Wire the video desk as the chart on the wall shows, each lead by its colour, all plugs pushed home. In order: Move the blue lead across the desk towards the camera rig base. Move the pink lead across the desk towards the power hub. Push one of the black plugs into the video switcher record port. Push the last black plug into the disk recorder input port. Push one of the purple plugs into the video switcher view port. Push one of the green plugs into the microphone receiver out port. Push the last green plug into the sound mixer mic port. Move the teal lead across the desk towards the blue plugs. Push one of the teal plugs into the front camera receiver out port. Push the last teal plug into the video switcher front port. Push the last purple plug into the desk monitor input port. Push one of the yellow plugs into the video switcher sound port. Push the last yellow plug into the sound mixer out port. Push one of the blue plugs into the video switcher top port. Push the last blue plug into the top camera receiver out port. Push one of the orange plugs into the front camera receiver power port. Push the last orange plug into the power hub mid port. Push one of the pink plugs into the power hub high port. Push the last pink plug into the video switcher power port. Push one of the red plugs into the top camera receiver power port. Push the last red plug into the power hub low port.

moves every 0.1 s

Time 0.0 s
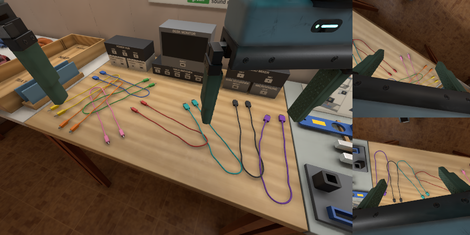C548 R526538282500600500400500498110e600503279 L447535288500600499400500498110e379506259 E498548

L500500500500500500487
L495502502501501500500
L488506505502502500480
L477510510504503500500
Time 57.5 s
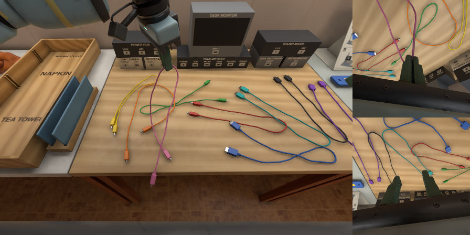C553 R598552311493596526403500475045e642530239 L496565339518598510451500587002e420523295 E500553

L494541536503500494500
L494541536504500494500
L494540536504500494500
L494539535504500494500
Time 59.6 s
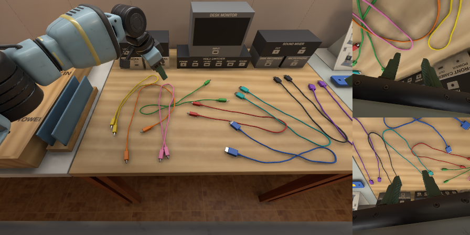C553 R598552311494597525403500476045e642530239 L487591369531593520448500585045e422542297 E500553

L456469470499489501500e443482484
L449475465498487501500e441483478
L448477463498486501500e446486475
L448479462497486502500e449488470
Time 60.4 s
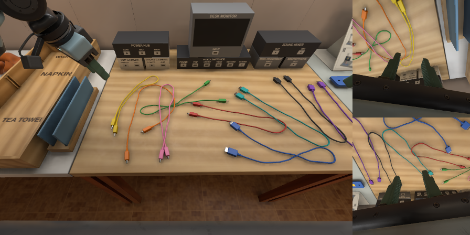C553 R598553311494597525403500476045e642530239 L443570340518595526419500559045e378533273 E500553

L448478462498486501500
L448478462497486501500e471493457
L448478463497487501500
L450479465497487501500
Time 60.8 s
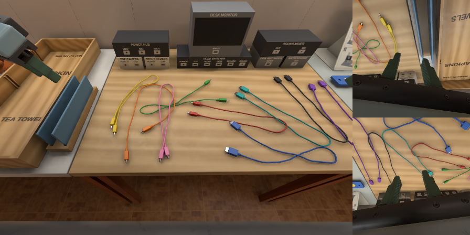C553 R598552311494597525403500476045e642530239 L420559324512596527409500541045e364530255 E500553

L454481468497488501500
L466487476498491501500
L477491484498494500500
L488495492
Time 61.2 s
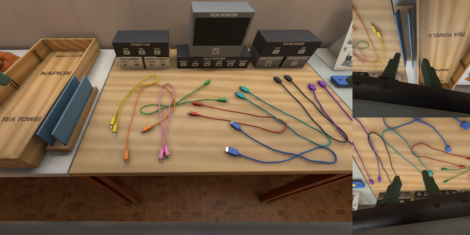C553 R598552311494597525403500476045e642530240 L405552313507596525404500528045e359531242 E500553

hold
L500500500
hold
R500501501500499500497
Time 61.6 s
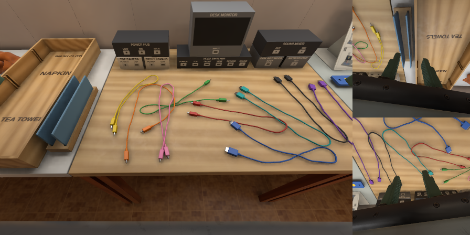C553 R598552311494597525403500475045e642530240 L404552313507597525404500527045e358531242 E500553

R502504508501500500500
R504508518
R506514531503500501500
R507520542505500502497e495503514
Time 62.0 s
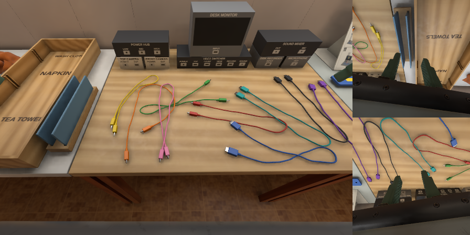C553 R600557321493596528403500475039e641531243 L404552313507597525404500527045e358531242 E500553

R509524549506501501500e493501517
R510525553506501501500
R511525554507501501500
R511526556507501502500
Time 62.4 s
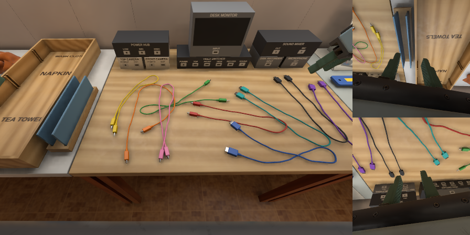C553 R605568344491593536403500477039e637533252 L404552313507597525404500527045e358531242 E500553

R510526555507502502500
R510525555507502501497
R510525554507501501500e478508531
R510526551507501501500e476509530
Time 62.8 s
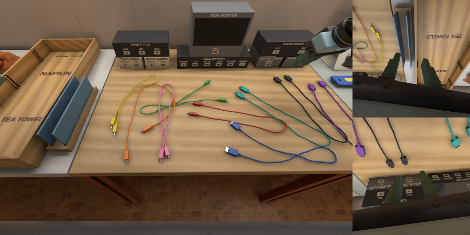C553 R609579367490589544402499478036e628537266 L404552313507597525404500527045e358531242 E500553

R508526541506501501500e478511526
R505526529504501500500
R503523516
R501518506
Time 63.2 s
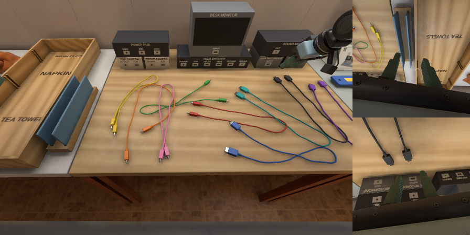C553 R612590378490587548402500479036e620542274 L404552313507597525404500527045e358531242 E500553

R501511501501500500500
hold
hold
hold
R500508499500499500500
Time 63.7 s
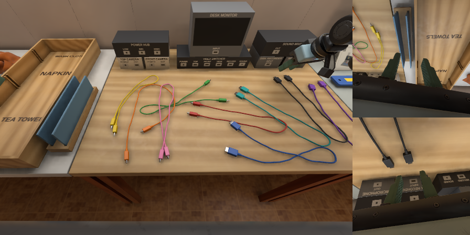C553 R612591378490587549402500479036e620543274 L404552313507597525404500527045e358531242 E500553

R501517498500498500500
R502525498500498500500
R502528498500498500500
R501525499
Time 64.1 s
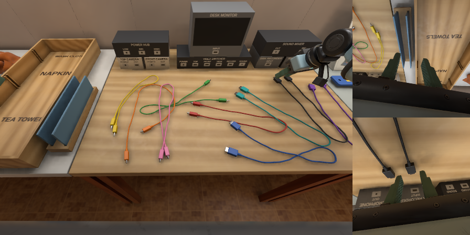C553 R612601377488587548403500476036e620548274 L404552313507597525404500527045e358531242 E500553

R500519500
R500510500
R500503500500500500464
hold
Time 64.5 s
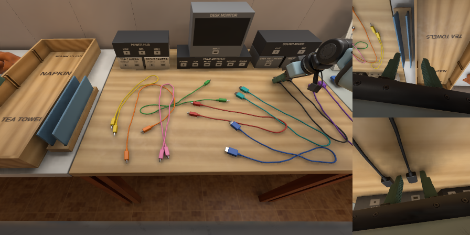C553 R612606377488586549403500476036e620550274 L404552313507597525404500527045e358531242 E500553

hold
hold
R499500499
R499491500
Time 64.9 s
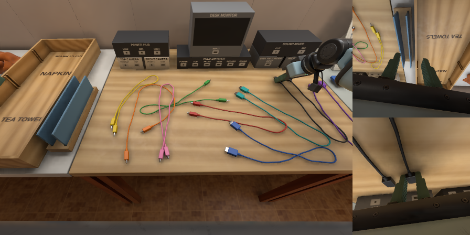C553 R612606377488587549403500476019e620550274 L404552313507597525404500527045e358531242 E500553

R499478500
R496463500e503481500
R490454499500501500500e503477499
R474459498500504500500e501480500
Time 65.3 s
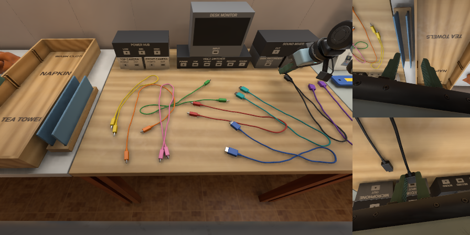C553 R610592377488587549403500477019e621543274 L404552313507597525404500527045e358531242 E500553

R457471497500506500500e497484504
R445486497500508500500e492489507
R438495497500509500500
R436501496500510500500
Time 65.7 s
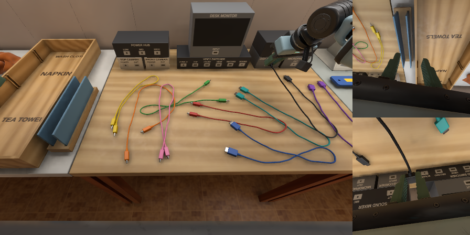C553 R588584376494587550401500488019e618539277 L404553313507597525404500527045e358531242 E500553

R438503498500509500500
R449511505500508500500e470500522
R461521512500506500500e469504520
R478526518500503501500
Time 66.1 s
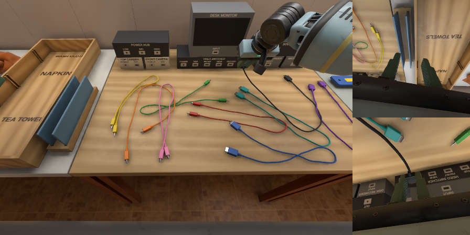C553 R565589378501587550400501500019e606539286 L404552313507597525404500527045e358531242 E500553

R492527521500501501500
R499525519
R500520515
R501511508
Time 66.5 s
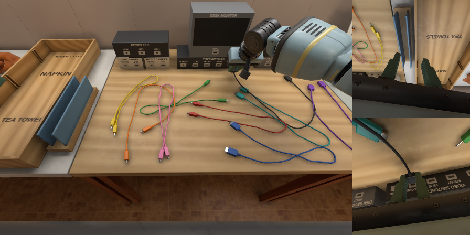C553 R563599386500587550400500501019e597545290 L404552313507597525404500527045e358531242 E500553

hold
R501499500
hold
hold
hold
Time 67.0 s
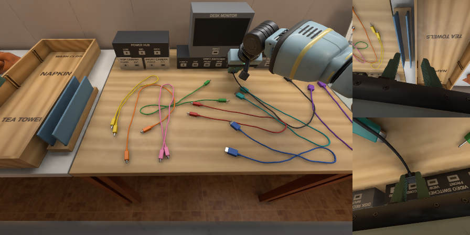C553 R563600387500587550400500501019e596546290 L404552313507597525404500527045e358531242 E500553

R502502508
R504505516501500500500
R503505518
R502503516
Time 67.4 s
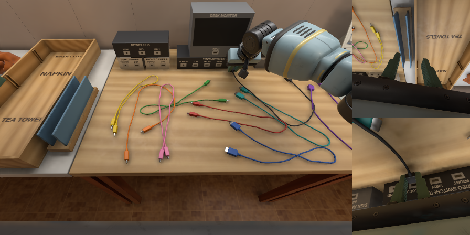C553 R564602391500586550400500501019e590547292 L404552313507597525404500527045e358531242 E500553

R500501514
R500500513
R500500513
R500500514
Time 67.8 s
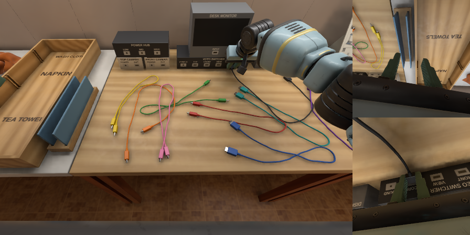C553 R565602397500587550400500501019e581548295 L404552313507597525404500527045e358531242 E500553

R500500511
hold
R500500509504501500500
hold
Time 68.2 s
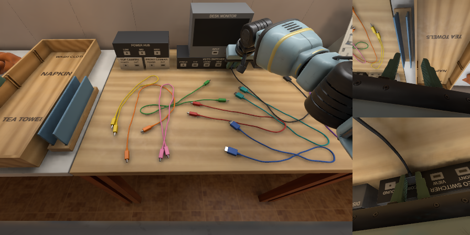C553 R565602398501587549400500501019e578548296 L404552313507597525404500527045e358531242 E500553

hold
R500500510503500500500
R500500509
R500500506
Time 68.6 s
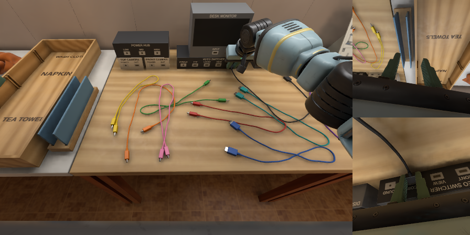C553 R565602398501587549400500501019e578548296 L404552313507597525404500527045e358531243 E500553

R500500502
R500500500
R500500499
hold
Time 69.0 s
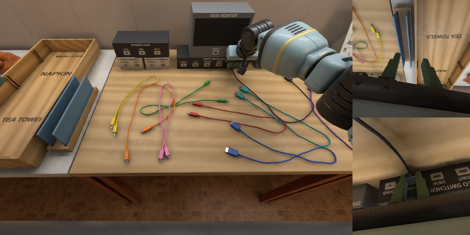C553 R565602397501586551400500501019e583548294 L404552313507597525404500527045e358531242 E500553

hold
R499500499500500500518
hold
hold
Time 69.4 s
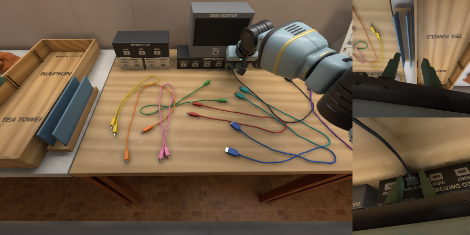C553 R565602397501586551400500501037e584548294 L404552313507597525404500527045e358531242 E500553

hold
R501498499
R501490494
R501481487e524485494
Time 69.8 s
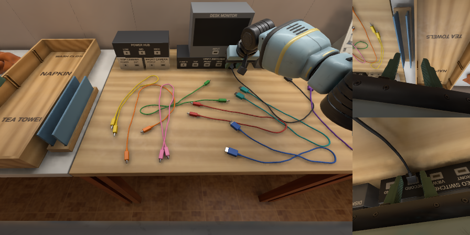C553 R565600395501586551400500501037e586547294 L404553313507597525404500527045e358531242 E500553

R502469479
R506463473
R520465475500498500500
R536475480499497500500
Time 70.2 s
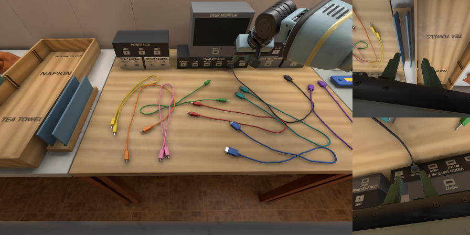C553 R569586385500585552400501500037e602539288 L404552313507597525404500527045e358531242 E500553

R551488489499496501500
R561496496499494501500e528500482
R565502498499494500500e523501483
R565501499499495500500e517503486
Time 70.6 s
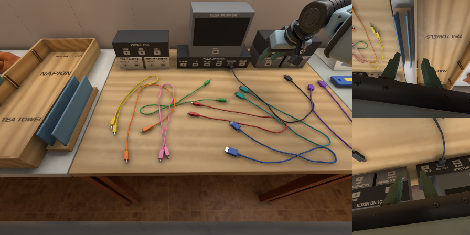C553 R594583382496586551400500492037e614538279 L404552313507597525404500527045e358531242 E500553

R564502499499495500500e511505490
R561504499500495500500e506506496
R551508499500495500500e501506498
R536513499e498506502
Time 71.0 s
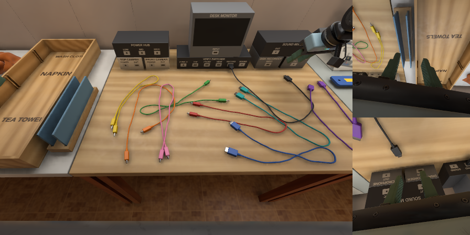C553 R620585381492586550401499485037e617541277 L404552313507597525404500527045e358531242 E500553

R519517499500498499500
R506517500
R501511500
hold
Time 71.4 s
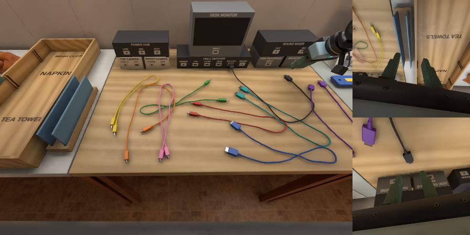C553 R625591380491587549401500483037e617544277 L404552313507597525404500527045e358531242 E500553

hold
hold
hold
R501508499500496500500
R501517498500492500500
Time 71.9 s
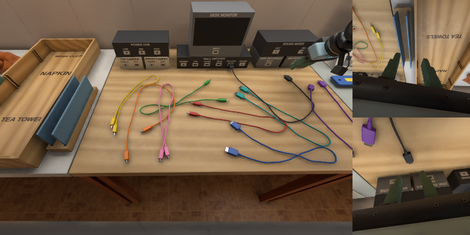C553 R625591380491587549402500482037e617544277 L404552313507597525404500527045e358531242 E500553

R501525498500491500500
R501529499500493500500
R501526499
R500519500500499500500
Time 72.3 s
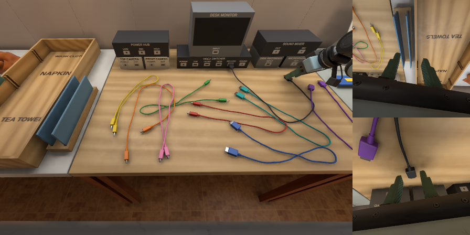C553 R625604380486587548404500471037e614550279 L404552313507597525404500527045e358531242 E500553

R500510500
R500504500500500500463
hold
hold
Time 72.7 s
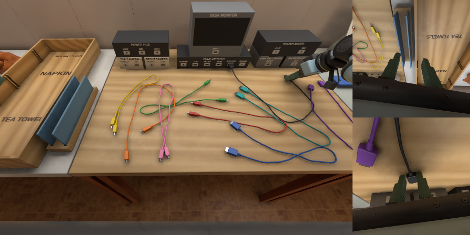C553 R626606380486586548404500471020e614551279 L404552313507597525404500527045e358531242 E500553

hold
R498500500
R498491500
R500478499 L500500500
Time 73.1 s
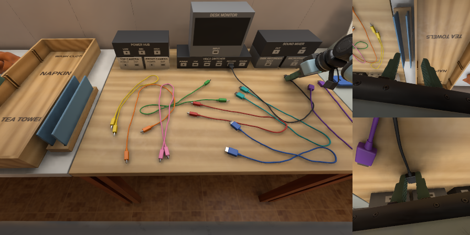C553 R625604380486587548404500471019e614551279 L404552313507597525404500527045e358531242 E500553

R501463496500501500500
R501456490500502500500e519478487
R500462480500504500500e529479475
R500474471500505501500
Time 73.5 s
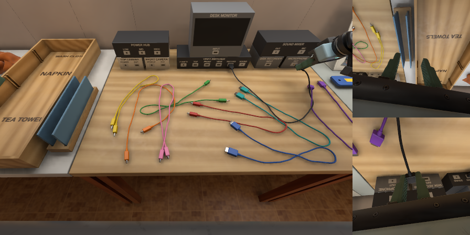C553 R625588375488586549403501474019e623543272 L404552313507597525404500527045e358531242 E500553

R501481466499506501500
R501486459499508500500
R500492452500509500500
R501495447500510501500
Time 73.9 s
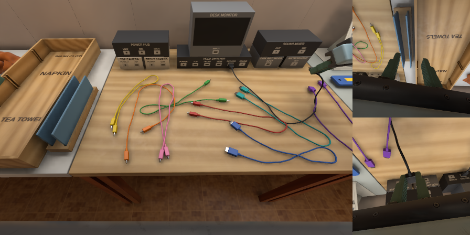C553 R625582357494586550401501486019e636540254 L404552313507597525404500527045e358531242 E500553

R502495445499511501500
R501496452499509500500
R500497465499507500500
R500499480
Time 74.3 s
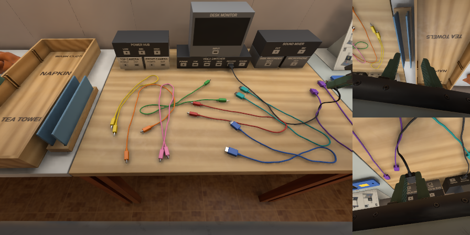C553 R625580337500586550400500500019e644540236 L404552313507597525404500527045e358531242 E500553

R500500492
R500500498500501500500
hold
R500500501500500500500
